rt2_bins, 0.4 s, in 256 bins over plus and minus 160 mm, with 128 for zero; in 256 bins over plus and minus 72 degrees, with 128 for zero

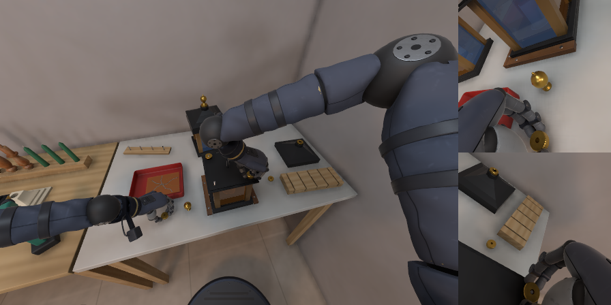R 444 -69 181, 1 0 -100, 16 -99 0, 18, tips 15 30 124, 23 63 125, 6 63 124, -10 43 56, -22 42 51. L 379 243 15, 0 1 -100, -78 63 1, 20, tips 15 -28 125, 24 -62 126, 7 -63 125, -10 -42 58, -22 -41 52. Base. Head 0 45. Camera 132 1 590, 71 0 -70, 0 -100 0

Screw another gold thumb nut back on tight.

0 128 129 127 128 128 98 244 126 116 132 129 134 130 128 132 130 128 128 128 128 128 128 128 128 128 128 128 128 243 128 126 128 128 128 128 128 128 128 128 129 130 128 129 130 128 128 128 128 128
